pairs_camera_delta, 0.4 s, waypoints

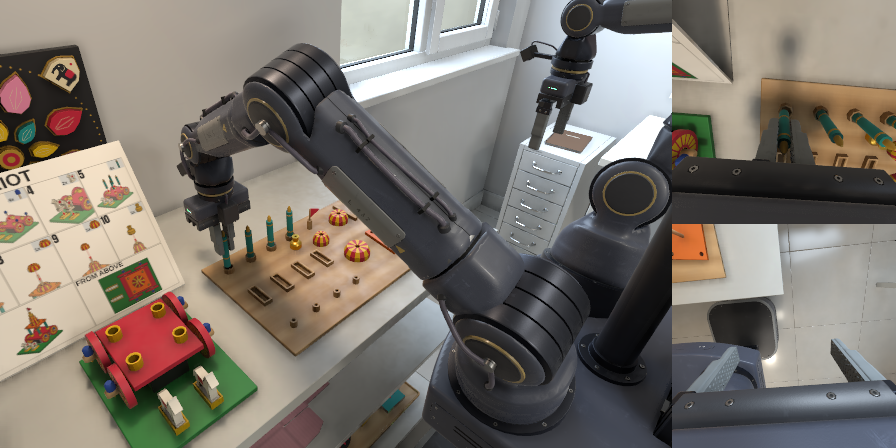R 435 -183 881, -3 82 57, 71 -39 59, 110. L -221 43 851, -2 82 57, 70 -39 59, 13. Base. Camera 600, 3 -82 -57

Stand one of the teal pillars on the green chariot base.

R: position x=+0 y=+0 z=+0 | L: position x=-65 y=+13 z=-139 grip=-13 | base forward=+0 left=+0 turn_left=+0.0
